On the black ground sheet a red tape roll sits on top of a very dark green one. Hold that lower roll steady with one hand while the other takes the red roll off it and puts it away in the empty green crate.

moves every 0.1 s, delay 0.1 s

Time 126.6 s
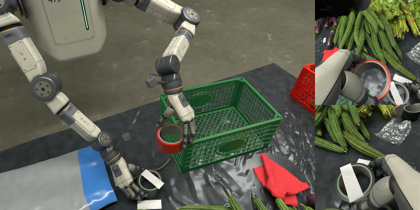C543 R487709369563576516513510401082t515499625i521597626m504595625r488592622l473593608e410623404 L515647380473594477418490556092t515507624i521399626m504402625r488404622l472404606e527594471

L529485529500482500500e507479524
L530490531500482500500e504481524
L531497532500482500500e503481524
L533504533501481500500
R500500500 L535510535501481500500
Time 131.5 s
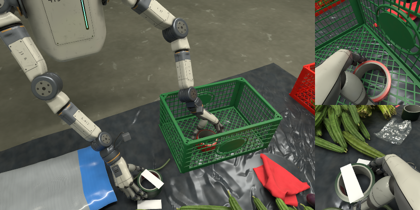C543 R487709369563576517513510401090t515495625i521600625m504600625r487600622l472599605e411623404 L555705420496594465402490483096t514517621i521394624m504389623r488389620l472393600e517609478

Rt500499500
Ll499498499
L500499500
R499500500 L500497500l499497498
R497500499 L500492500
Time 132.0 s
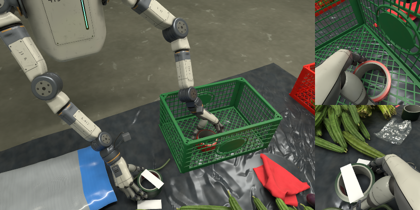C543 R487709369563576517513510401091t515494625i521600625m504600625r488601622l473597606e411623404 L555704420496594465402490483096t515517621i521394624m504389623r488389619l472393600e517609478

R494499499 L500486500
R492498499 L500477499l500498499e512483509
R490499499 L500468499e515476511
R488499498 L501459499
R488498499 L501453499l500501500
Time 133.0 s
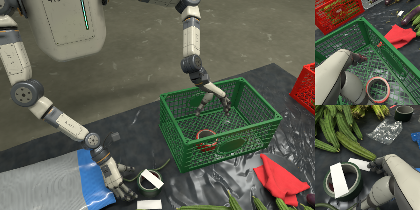C543 R478708368563576516513510401091t515494625i521600625m504600625r488601622l473597606e395626399 L554662420497594465402490483096t515517621i521394624m504389623r488389619l472391599e528581491

L500458498
L500469499
L500479499
L500489499
L501496500
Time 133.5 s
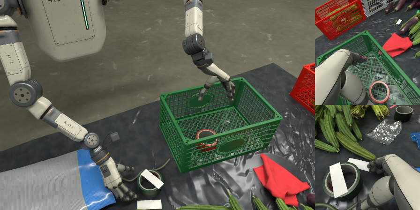C543 R478708368563576516513510401091t515494625i521600625m504600625r488601622l473597606e395626399 L554647420496594465402490483096t515517621i521394624m504389623r488389619l472391599e528572494

hold
L500500500
hold
Rt500510500i500488500m500488500r500489500l500488503
Rl500488503
Rt500509499i500489500m500488500r500489500l500488502
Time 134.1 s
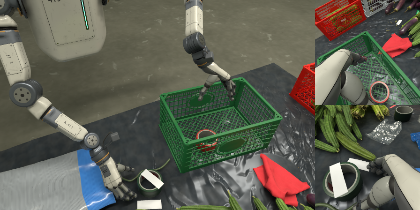C543 R478708368563576516513510401074t515502625i521590626m504591625r488592622l473586610e395626399 L554647420496594465402490483096t515517621i521393624m504389623r488389619l472391599e528572495

Rt500507499i500489500m500489500r500489500l499500499
Rt500509500i500496500m500495500r500490500
Rt500504500i500496500m500495500r500495500l499500499
Rt500504500i500497500r500497500l500497500
Rt500503500r500499500
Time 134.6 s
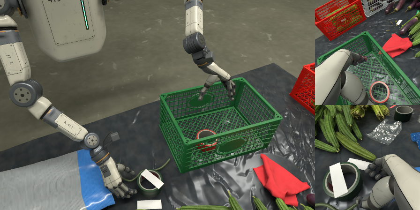C543 R478708368563576516513510401057t515510625i521582626m504581626r488581622l472584609e395626399 L554647420496594465402490483096t515517621i521393624m504389623r488389619l472391599e528572495

Rt500502500i500499500r500495500l500495500
Rt500506500i500497500m500497500r500494500l500494500
Rt500502500i500498500m500499500
Ri501500500r500503500l500504500
hold
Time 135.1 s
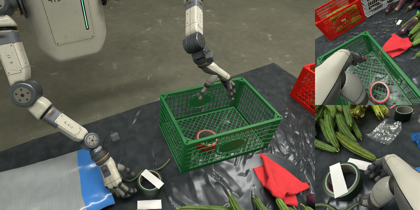C543 R478708368563576516513510401049t515515625i521578626m504579626r488576622l472578609e395626399 L554647420496594465402490483096t515517621i521393624m504389623r488389619l472391599e528572495

Ri500501500
hold
R501501500
R502501500
R502501501
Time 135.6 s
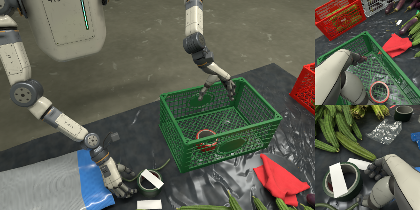C543 R478708368563576516513510401050t515515625i521579626m504579626r488580622l472582609e396626399 L554647420496594465402490483096t515517621i521393624m504389623r488389619l472391599e528572495

R502500501
R502501501
R502501500
R502501500
R503501500
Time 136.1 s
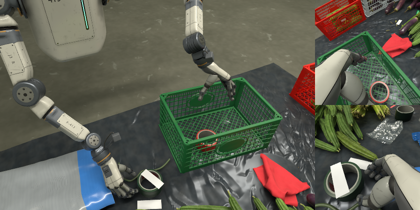C543 R479708368563576517513510401050t515515625i521579626m504579626r488580622l472582609e397626400 L554647420496594465402490483096t515517621i521393624m504389623r488389619l472391599e528572495

R503501500
R505500501
R507500501
R509500500
R510500500
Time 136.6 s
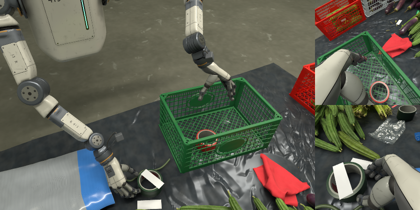C543 R482709368563576516513510401050t515515625i521579626m504579626r488580622l472582609e402625401 L554647420496594465402490483096t515517621i521393624m504389623r488389619l472391599e528572495

R510500501
R510500501
R509500501
R509500501
R507500501
